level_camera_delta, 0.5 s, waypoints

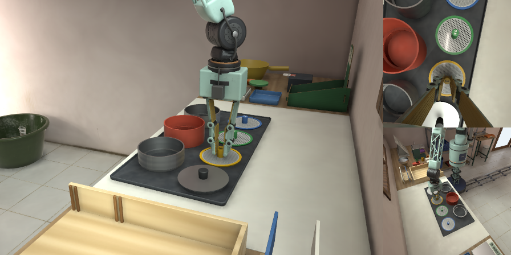R 91 454 930, 0 100 0, 94 0 -35, 20. Base. Camera 487, 0 39 92, 100 -1 0

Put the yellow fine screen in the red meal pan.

R489425514500500500480 B500500500
